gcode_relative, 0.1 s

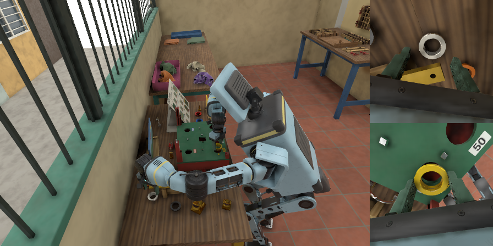R 343 -5 121, 0 0 -100, -43 -90 0, 56. L 632 378 73, -1 0 -100, 98 -20 -1, 71. Base. Camera 137 1037 1065, 30 -76 -58, -95 -31 -8

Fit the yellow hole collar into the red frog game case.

T1 G91 G1 X0.0 Y0.0 Z0.0 A0.0 B0.0 C0.0 S46.9
T2 G91 G1 X-0.2 Y-0.3 Z-0.9 A0.0 B-0.2 C0.3 S71.0
